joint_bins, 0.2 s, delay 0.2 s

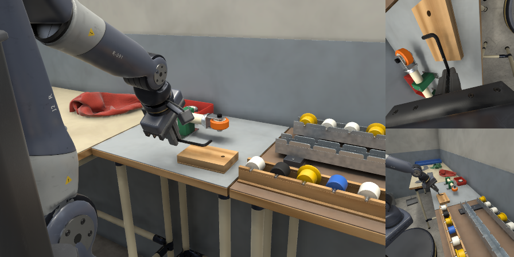R joints 37 5 115 8 29 -94, 381 -222 56, 45 -25 -86, -65 56 -51, 5. Torso joints 320. Base. Camera -385 -153 384, 92 -14 -37, -16 -99 -5

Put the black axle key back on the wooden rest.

128 131 130 129 123 127 0 128 128 128 128
